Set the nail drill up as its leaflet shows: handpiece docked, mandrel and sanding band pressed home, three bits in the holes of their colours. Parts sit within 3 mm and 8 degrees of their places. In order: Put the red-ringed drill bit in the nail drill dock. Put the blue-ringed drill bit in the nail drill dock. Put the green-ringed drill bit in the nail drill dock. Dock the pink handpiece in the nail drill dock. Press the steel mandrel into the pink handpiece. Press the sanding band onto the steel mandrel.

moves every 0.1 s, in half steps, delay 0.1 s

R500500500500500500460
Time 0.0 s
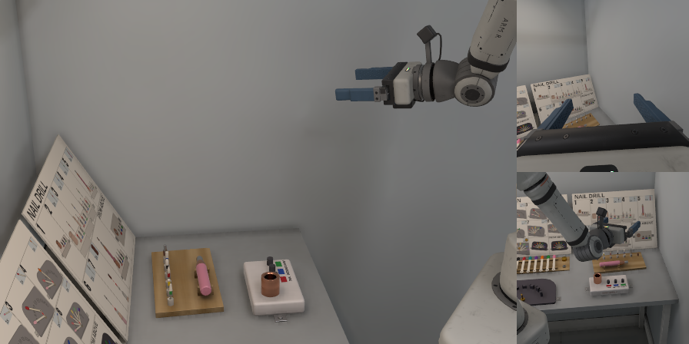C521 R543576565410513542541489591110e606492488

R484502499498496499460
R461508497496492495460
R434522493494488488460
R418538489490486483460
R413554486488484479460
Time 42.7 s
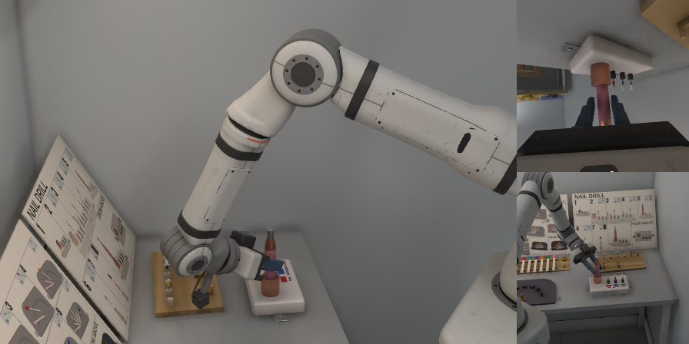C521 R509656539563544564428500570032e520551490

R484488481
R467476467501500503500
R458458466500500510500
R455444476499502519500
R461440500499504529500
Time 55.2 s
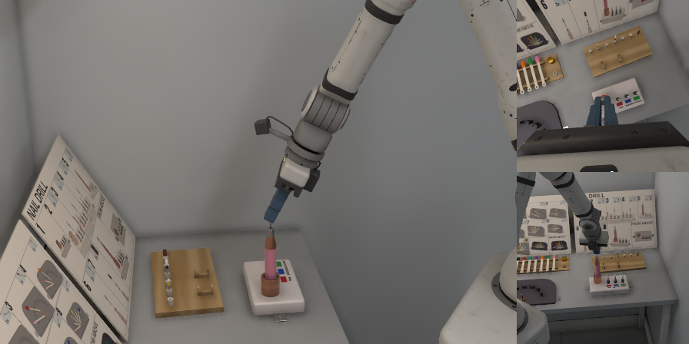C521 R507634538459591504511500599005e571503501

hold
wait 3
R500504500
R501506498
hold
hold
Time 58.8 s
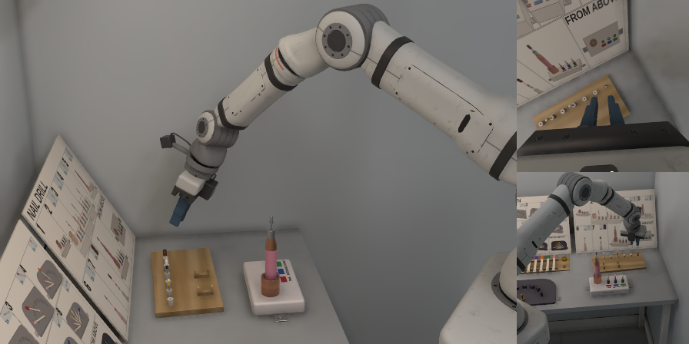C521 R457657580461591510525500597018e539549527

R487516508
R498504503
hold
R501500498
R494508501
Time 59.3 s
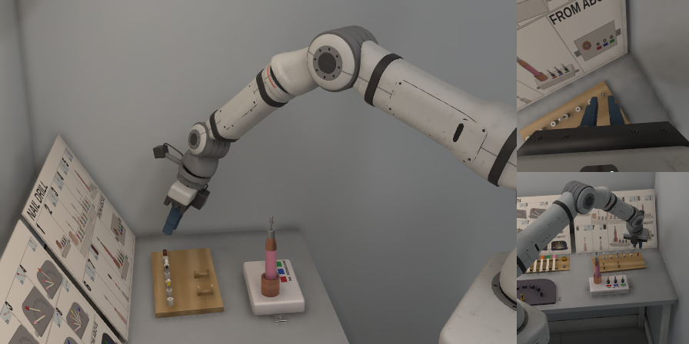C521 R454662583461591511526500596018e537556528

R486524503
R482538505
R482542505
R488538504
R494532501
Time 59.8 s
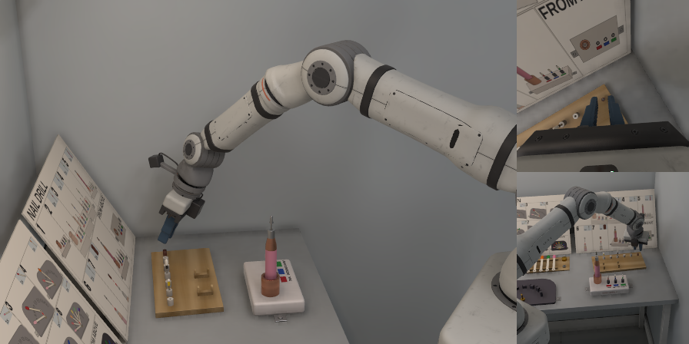C521 R450668584461591511526500597018e534563529

R499528502
R500524500
R502520501
R500510500
hold
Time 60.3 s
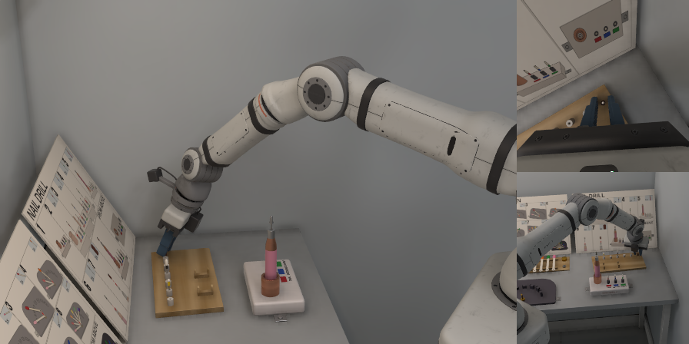C521 R450676584461591511526500597018e533569530

hold
R501500498500500500482
hold
hold
hold
hold
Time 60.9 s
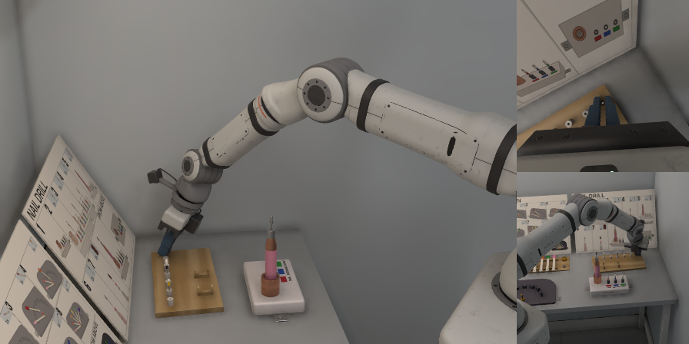C521 R450676584461591511526500597008e533569530

hold
R500498500
R500490500
R500482500
R502470501
R502460501
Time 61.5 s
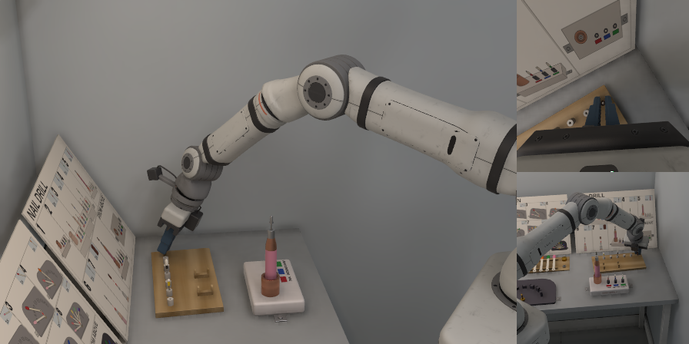C521 R450674584460591511526500597007e533568530

R500454500
R500456500
R501474498
hold
R500500500
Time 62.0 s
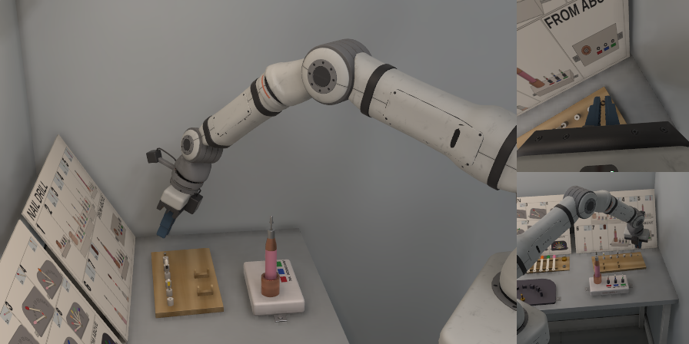C521 R450665584461591511526500597007e534561529

hold
R502496497
R515480489
R528460478
R546438466500496500500
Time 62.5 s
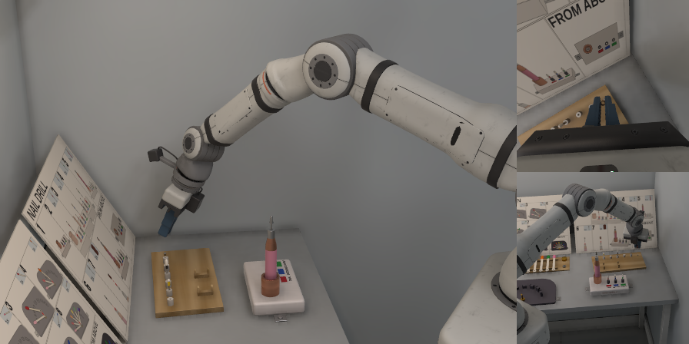C521 R451662583460591511526500596007e535559528

R557430457
R563426451498494499500
R568428447498494499500
R570430444498494499500
R571434442498494499500
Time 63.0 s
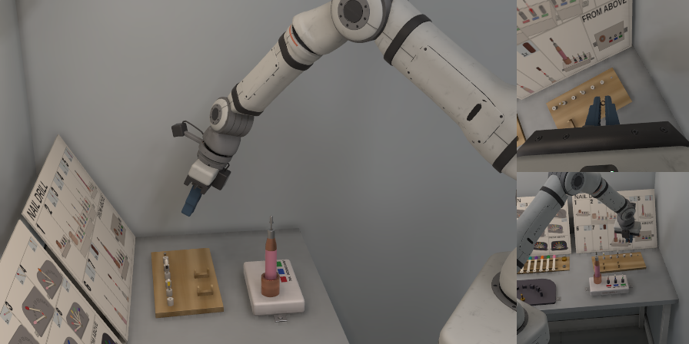C521 R467645571460591510522500598007e545534521

R574436442498494499500
R577440441500494500500
R578446440500492500500
R579452438499492497500
R580460437499494497500
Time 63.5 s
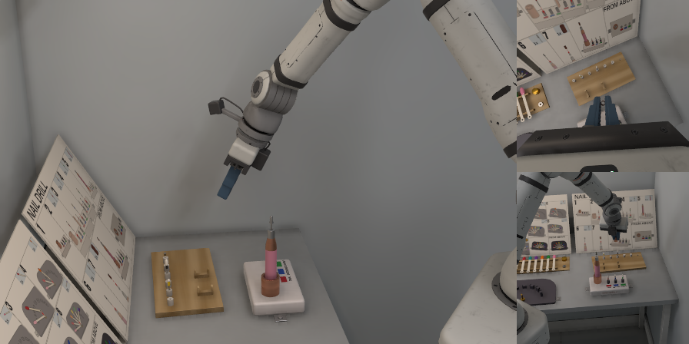C521 R487629556459591507517500599007e561513510

R584468434498494499500
R584482434
R579498438498496499500
R564512450500496500500
R547520464500496500500
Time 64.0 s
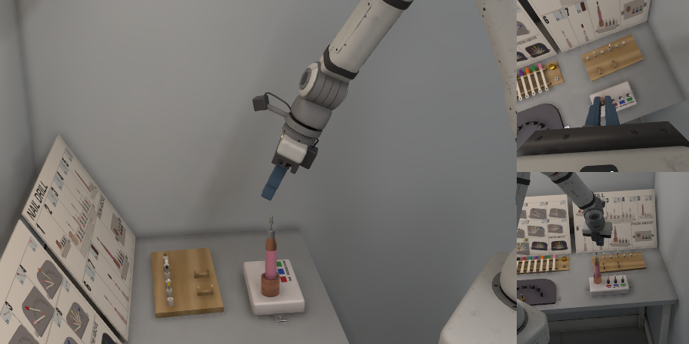C521 R508624540459591505513500599007e576501498

R527516482
hold
hold
hold
R484506501
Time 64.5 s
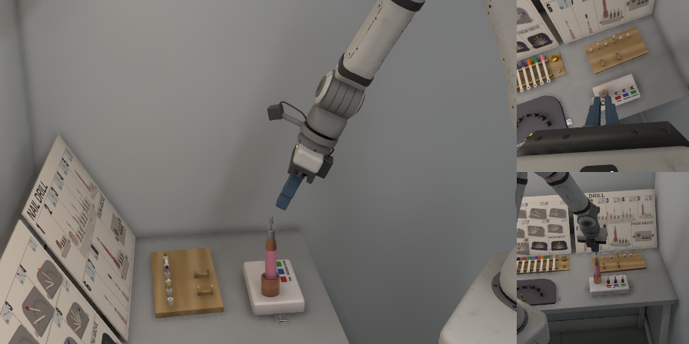C521 R512627537459591505511500599007e579499497

R472510502
R472514502
R483514500
R493508500
hold
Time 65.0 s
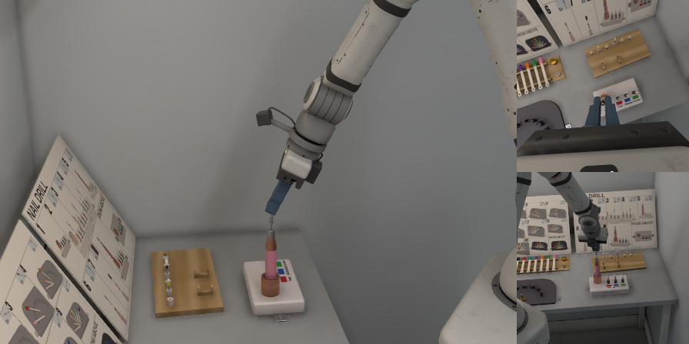C521 R508630537459591505511500599007e574501499

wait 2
R500502500
R499506502
R499508502
R499510502
R500510500
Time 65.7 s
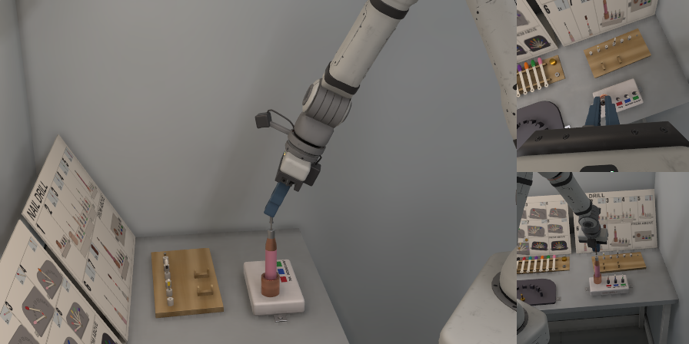C521 R507631538459591505511500599007e573502500

R500510500
R500510500
R500510500
R502510501
R502510501
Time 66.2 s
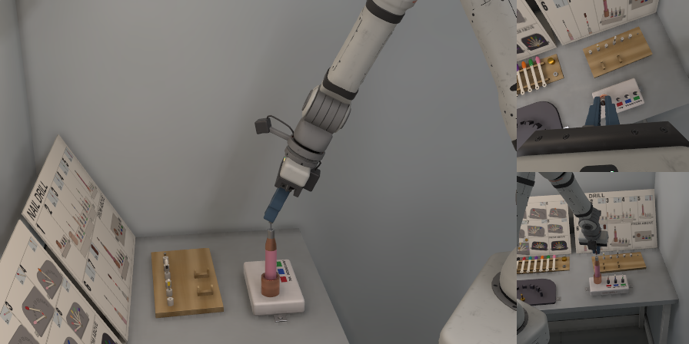C521 R507633538459591505511500599007e572503501

R501514498
R500518500
R499500502500500500500
hold
R497500501
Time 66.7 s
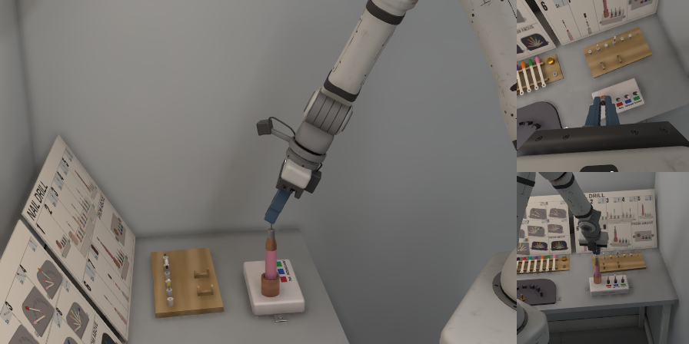C521 R507634538458591505511500599007e572503501

hold
hold
hold
R500496500499500497500
R500492500
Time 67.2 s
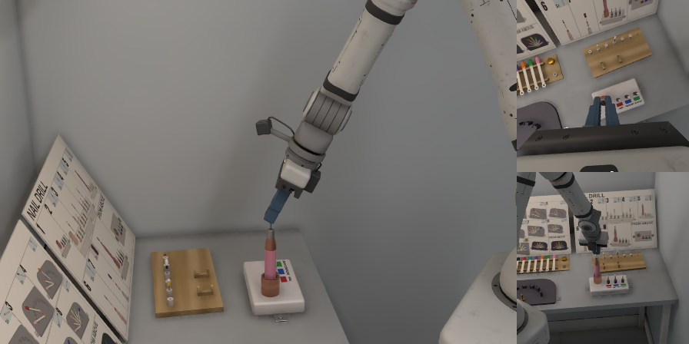C521 R507634538458591505511500599007e571503501

hold
hold
hold
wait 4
R500502500
R500506500
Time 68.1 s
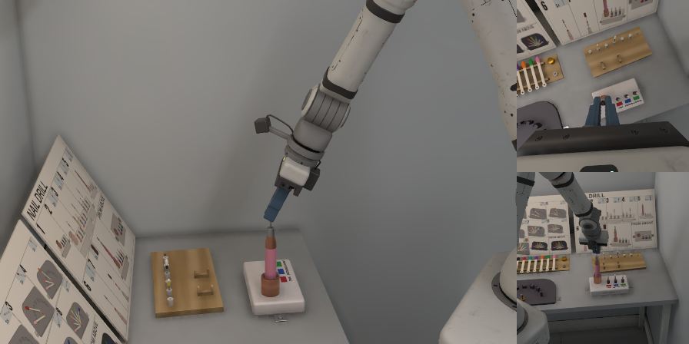C521 R507633538459591505511500599007e572503501

hold
hold
hold
R502500501500500500533
hold
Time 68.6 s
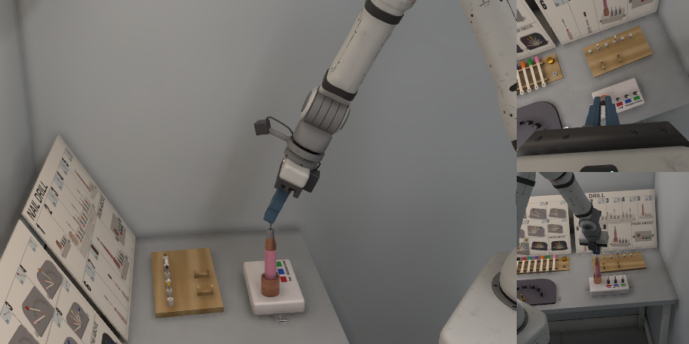C521 R507634538459591505511500599007e571504501

hold
hold
hold
hold
hold
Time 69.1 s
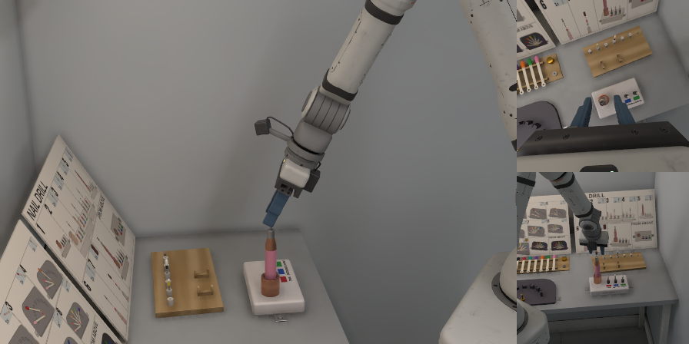C521 R507634538459591505511500599040e571504501

hold
R501488498
R501470498
R511452498
R529442496
R553442493
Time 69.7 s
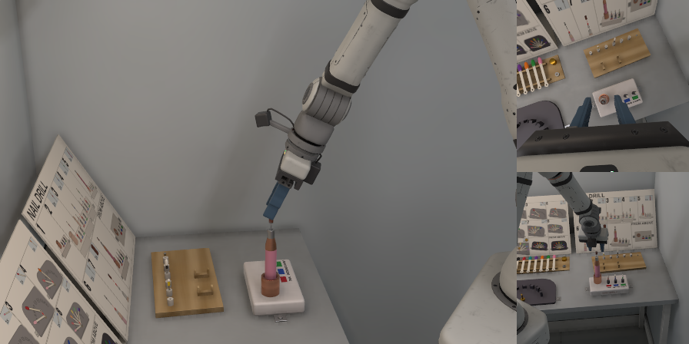C521 R508629538459591505511500599040e575501498

R570446490
R576454489
R573460490
R565466491
R551472494
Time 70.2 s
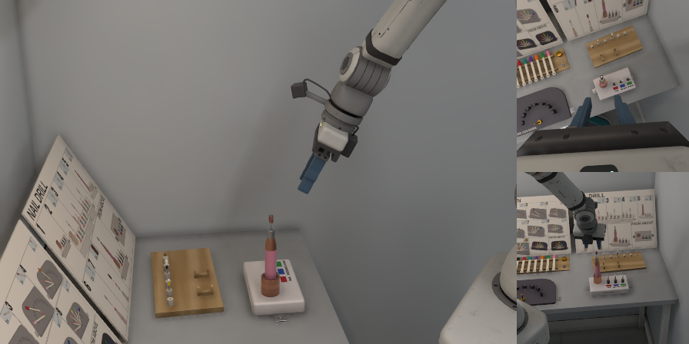C521 R524615536459591505511500599040e592493487

R534482497
hold
hold
hold
R500500500
